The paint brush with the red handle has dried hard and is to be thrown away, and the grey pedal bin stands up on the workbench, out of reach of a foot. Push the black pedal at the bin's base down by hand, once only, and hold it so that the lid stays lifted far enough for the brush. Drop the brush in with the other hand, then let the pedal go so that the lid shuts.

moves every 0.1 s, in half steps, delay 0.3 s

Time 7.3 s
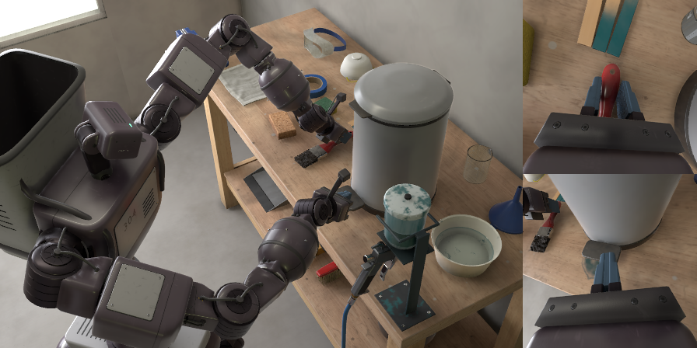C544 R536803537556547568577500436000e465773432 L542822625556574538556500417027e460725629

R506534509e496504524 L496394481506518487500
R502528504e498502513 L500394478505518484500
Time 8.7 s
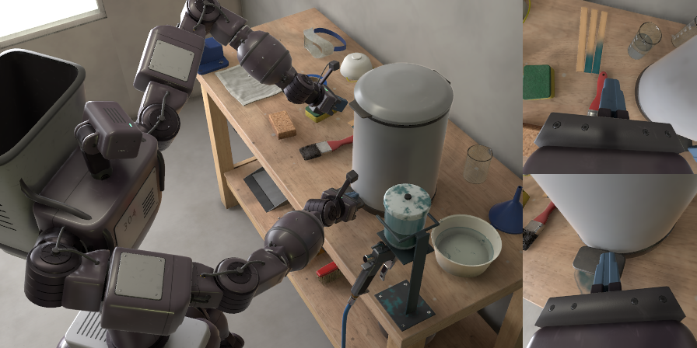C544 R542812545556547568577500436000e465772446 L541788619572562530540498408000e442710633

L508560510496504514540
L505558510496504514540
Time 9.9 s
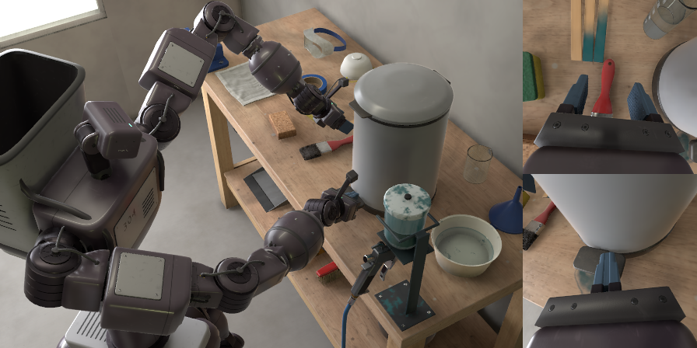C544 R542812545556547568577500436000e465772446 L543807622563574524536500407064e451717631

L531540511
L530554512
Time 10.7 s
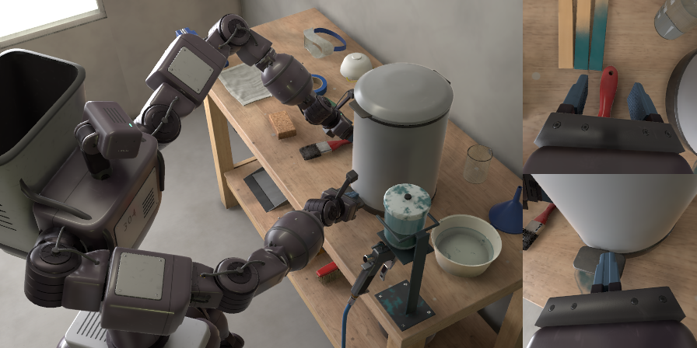C544 R542812545556547568577500436000e465772446 L550821625563574524536500407064e460726629

hold
hold
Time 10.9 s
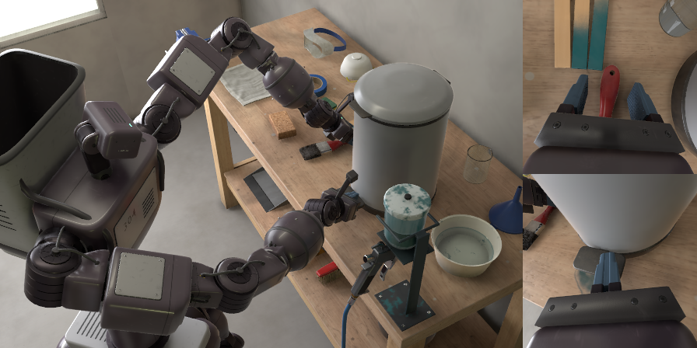C544 R542812545556547568577500436000e465772446 L551824625563574524536500407064e462728629

hold
L498504499499500502460
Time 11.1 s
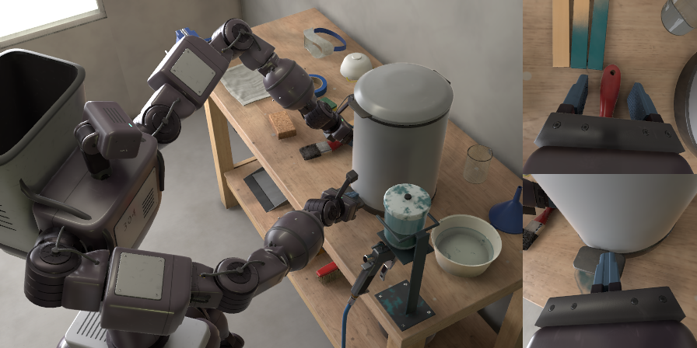C544 R542812545556547568577500436000e465772446 L551825625563574524536500407064e462729628

L498502499499500502460
L498502499500500500460
L498502499498500499460
L502502497497500501460
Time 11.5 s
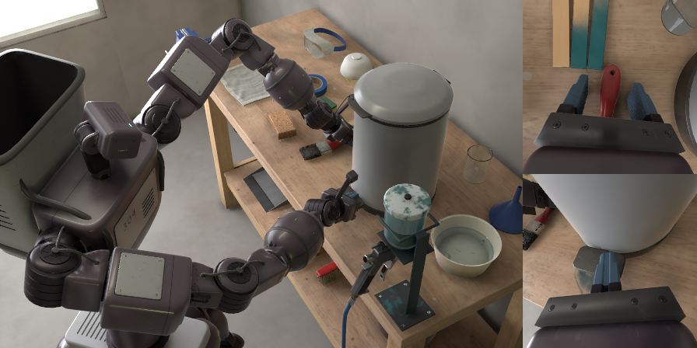C544 R542812545556547568577500436000e465772446 L551825625563574524536500407064e462729628

L502502497499500502468
L501502498500500500500
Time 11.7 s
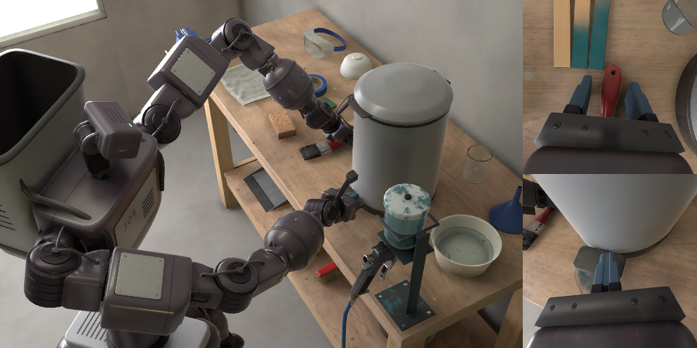C544 R542812545556547568577500436000e465772446 L550825625563574525536501407047e462729628

hold
hold
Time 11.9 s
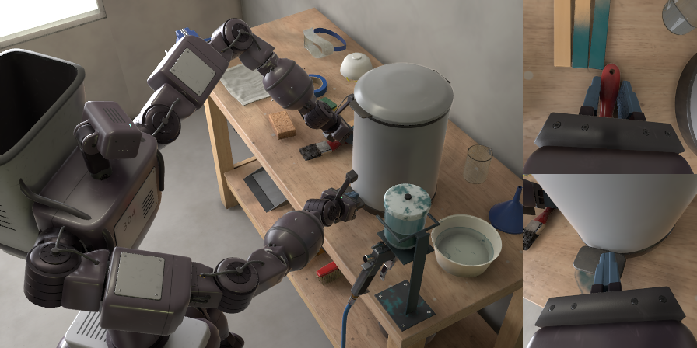C544 R542812545556547568577500436000e465772446 L550825625563574524536500407029e462729628

hold
L497492501
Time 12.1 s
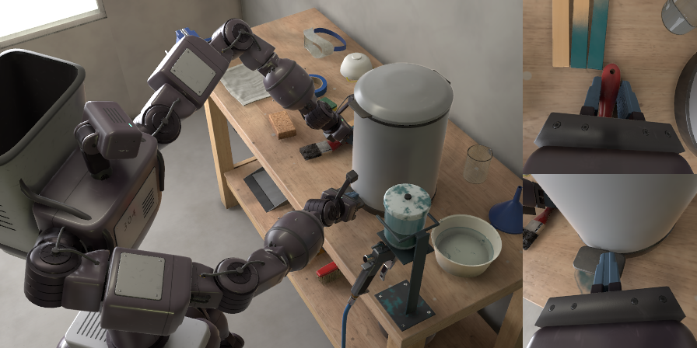C544 R542812545556547568577500436000e465772446 L551825624563574524536500407028e462729628

L496480499
L491450499
L486424496
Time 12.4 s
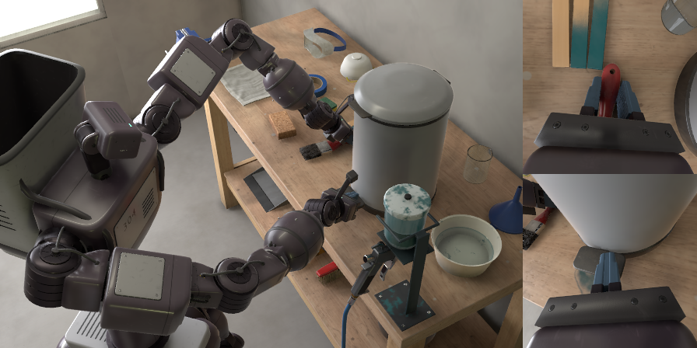C544 R542812545556547568577500436000e465772446 L551825624563574524536500407028e462729628

L483404494500502500500
L485396490501504498500
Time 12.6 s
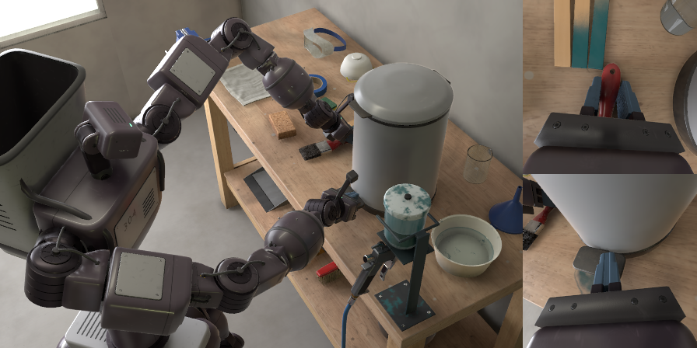C544 R542812545556547568577500436000e465772446 L550824624563574524536500407028e461728629

L489392488503508492500
L493400486503512488500
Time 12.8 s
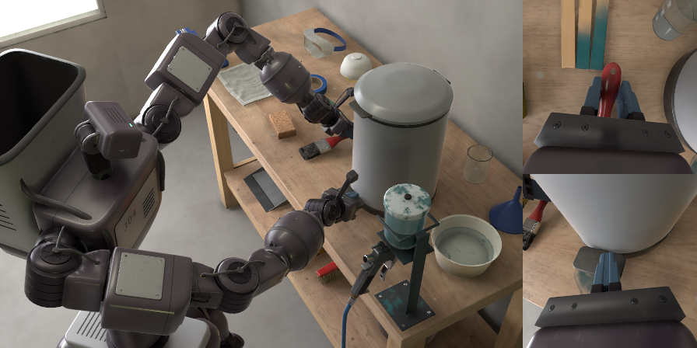C544 R542812545556547568577500436000e465772446 L549816624563574524536500407028e457723630

L495438492
hold
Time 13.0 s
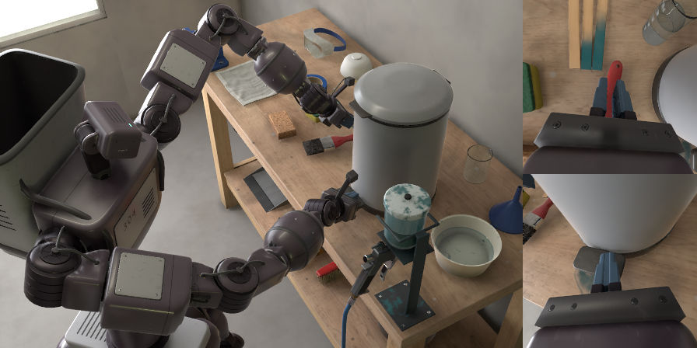C544 R542812545556547568577500436000e465772446 L547805623563574523535500406005e452717631

hold
hold
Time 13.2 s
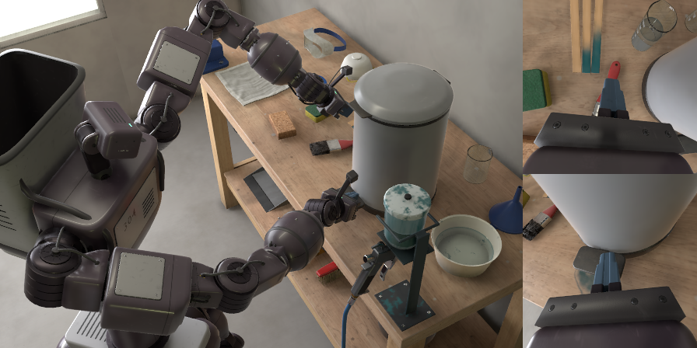C544 R542812545556547568577500436000e465772446 L546794622567571522531500405000e446712632

hold
L491506496499502502540
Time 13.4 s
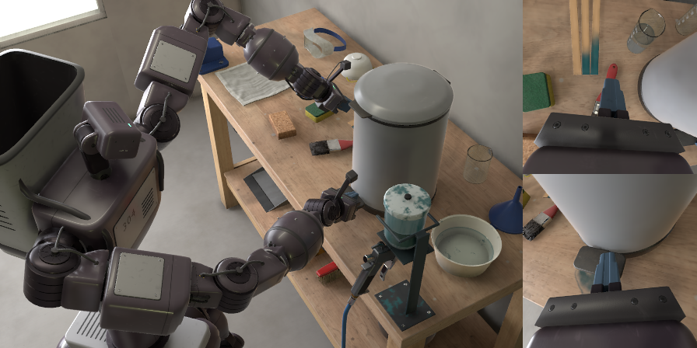C544 R542812545556547568577500436000e465772446 L546791621568570521530500404000e445711632

L482518495498504506540
R500502500 L463532490498508511540
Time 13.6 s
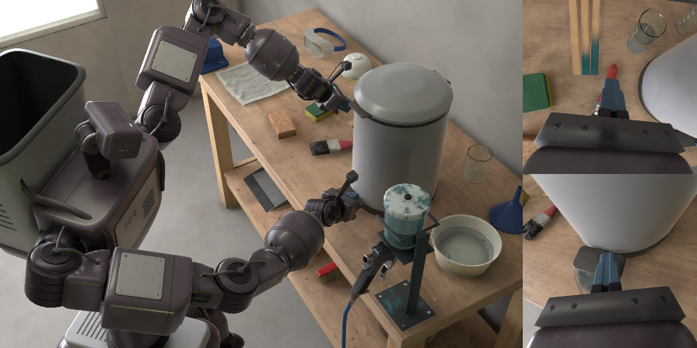C544 R542813545556547568577500436000e465772446 L546792621568570521530500404000e445711632

L447540487498512513540
L443544484497514515540
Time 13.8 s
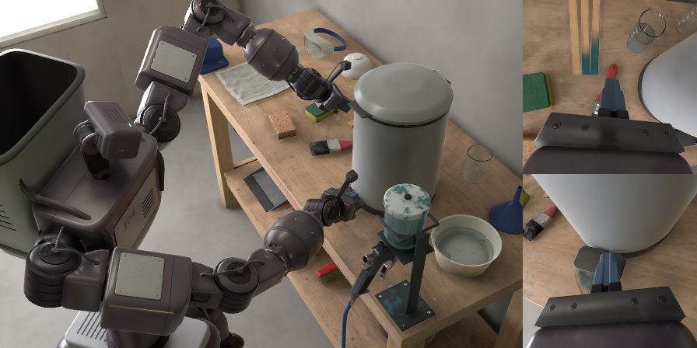C544 R542812545556547568577500436000e465772446 L546792621568570520529499404000e445711632

L452546486497514515540
L466544490497510512540
